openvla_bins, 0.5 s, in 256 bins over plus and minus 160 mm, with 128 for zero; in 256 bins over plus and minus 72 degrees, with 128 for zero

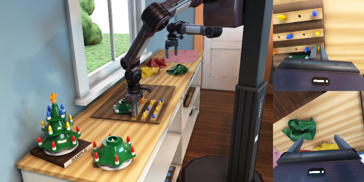R 270 -274 2009, 4 94 35, -64 30 -71, 110. L -9 118 1359, 4 93 36, -45 33 -83, 12. Base. Camera 626, -4 -94 -35

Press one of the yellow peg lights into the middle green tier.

128 128 128 128 128 128 255 113 87 129 128 128 128 0 128 128 128
